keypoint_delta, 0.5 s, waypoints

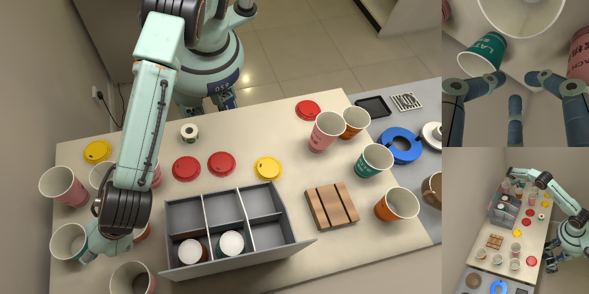R -269 672 108, -45 88 -12, 37 6 -93, 28, tips 0 -22 146, 18 11 146, -20 11 146. Base. Camera 823, 0 88 48, 100 0 0

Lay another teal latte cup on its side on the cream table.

R446527491459472490468480485t500499501i502501501m500500501 B500500500
